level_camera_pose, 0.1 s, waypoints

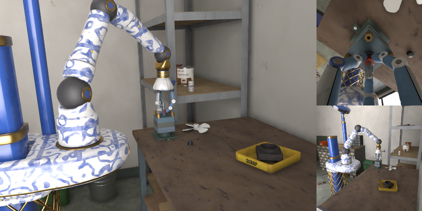R 11 294 1249, -2 100 -2, 46 -1 -89, 12, tips 0 -13 145, 11 7 146, -14 8 146. Base. Camera 420, -1 21 98, 100 5 0
R503574562498600498546499411012t500500500i500500500m500500500 B500500500

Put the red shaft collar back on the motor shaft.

R503574562498600498546499411000t500502499i497499498m503498498
